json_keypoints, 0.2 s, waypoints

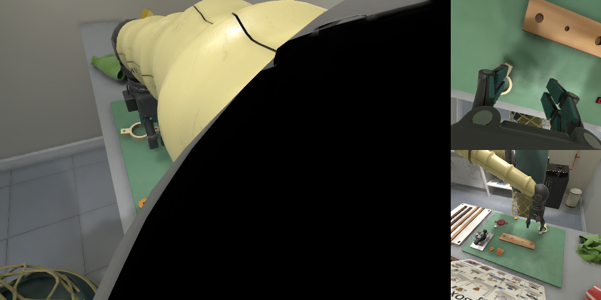R 691 8 895, 0 0 -100, -34 -94 0, 75. Base. Camera 498 -362 1361, 49 35 -80, 70 -71 12
{"arm": {"points": [690.6, 8.3, 1014.8, 707.5, 52.4, 894.7, 674.8, -36.9, 894.9]}, "base": [0.0, 0.0, 0.000]}

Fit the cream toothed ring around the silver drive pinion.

{"arm": {"points": [684.3, 44.2, 1006.6, 706.9, 86.3, 886.7, 662.8, 2.1, 886.5]}}
